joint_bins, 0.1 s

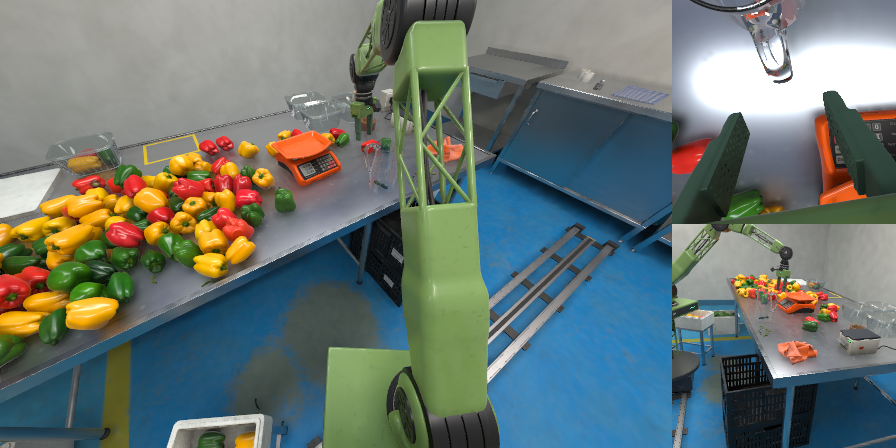R joints -9 40 76 -5 69 142, 944 114 1006, -8 -9 -99, -75 66 0, 62. Torso joints 528. Base. Camera 20 198 1449, 68 3 -73, 4 -100 0

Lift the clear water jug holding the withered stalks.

129 129 135 127 120 127 126 128 128 128 128
